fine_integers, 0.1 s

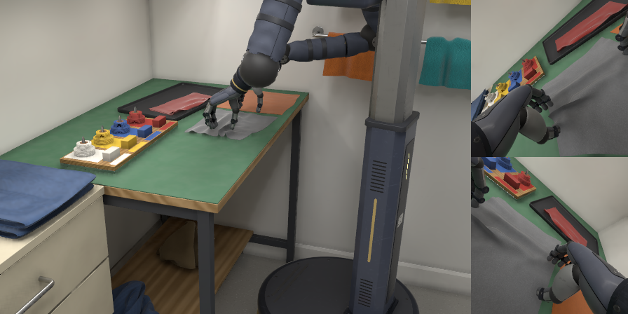R 414 -99 31, 2 1 -100, 98 20 2, 58, tips 15 10 124, 21 83 125, 4 83 125, -13 83 121, -27 85 109. L 378 112 38, 0 0 -100, -98 -20 0, 40, tips 15 -19 124, 21 -75 125, 4 -75 125, -12 -75 122, -28 -78 110. Base. Camera -512 1481 596, 49 -79 -38, -85 -53 0
41364,-9853,3136,19822,24209,265,5828,1538,961,12425,2091,8258,12503,395,8320,12529,-1252,8323,12147,-2737,8457,10934,37815,11221,3773,-24306,19856,57,4046,1490,-1924,12444,2136,-7461,12535,414,-7479,12535,-1217,-7548,12157,-2802,-7757,10966,0,0,0

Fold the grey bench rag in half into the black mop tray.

42089,-9771,3199,19852,24247,158,4985,1538,1457,12426,2091,7827,12506,395,7820,12529,-1252,7874,12147,-2736,8088,10920,37558,11152,3295,-24311,19865,64,4821,1490,-1460,12444,2135,-7925,12534,416,-7903,12535,-1251,-8002,12156,-2752,-8178,10967,0,0,3
